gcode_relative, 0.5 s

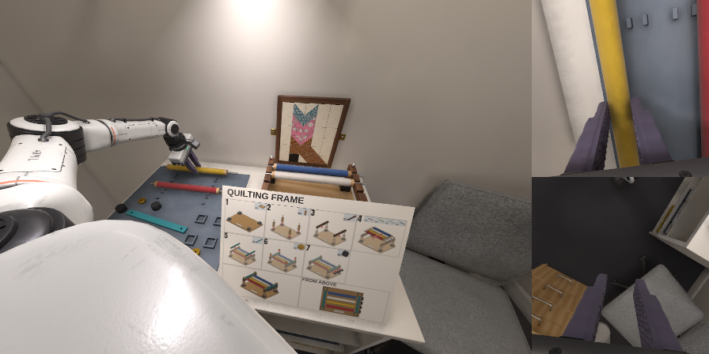R 321 -360 324, 0 0 -100, 61 79 0, 34. L 430 728 49, 29 18 -94, -80 -49 -34, 27. Base. Head 40 40. Camera 136 56 553, 58 49 -64, 64 -76 0

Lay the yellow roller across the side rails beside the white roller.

T2 G91 G1 X19.1 Y-65.0 Z82.4 A-1.6 B2.4 C0.1 S1.0
